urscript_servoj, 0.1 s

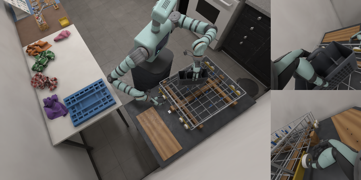R joints -33 40 14 129 88 -42 62, 316 -312 912, 34 86 -37, 84 -46 -29, 25, tips 11 23 104, 24 69 108, 6 53 105. L joints 96 25 -53 97 101 -96 68, 430 -121 1154, 0 0 -100, -62 78 0, 72, tips 13 3 105, 20 -84 106, 6 -81 105. Torso joints 277. Base. Camera 528 -772 2101, -34 30 -89, 79 61 -10
servoj([-0.5826, 0.6977, 0.2469, 2.2549, 1.5404, -0.7267, 1.0795]) # right
rq_move(175) # right
set_thumb([0.011, 0.023, 0.104]) # right
set_index([0.024, 0.069, 0.108]) # right
set_middle([0.006, 0.053, 0.105]) # right
servoj([1.6701, 0.4389, -0.9336, 1.6917, 1.7583, -1.6760, 1.1895]) # left
rq_move(26) # left
set_thumb([0.013, 0.003, 0.105]) # left
set_index([0.020, -0.084, 0.106]) # left
set_middle([0.006, -0.081, 0.105]) # left
set_torso([0.277])
set_base([0.000, 0.000, 0.0000])

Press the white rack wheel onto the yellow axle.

servoj([-0.5715, 0.6878, 0.2273, 2.2699, 1.4952, -0.7324, 1.1244]) # right
rq_move(138) # right
set_thumb([0.020, 0.005, 0.106]) # right
set_index([0.020, 0.056, 0.106]) # right
servoj([1.6703, 0.4416, -0.9327, 1.6958, 1.7597, -1.6768, 1.1915]) # left
rq_move(74) # left
set_thumb([0.013, -0.014, 0.106]) # left
set_index([0.019, -0.079, 0.107]) # left
set_middle([0.006, -0.072, 0.105]) # left
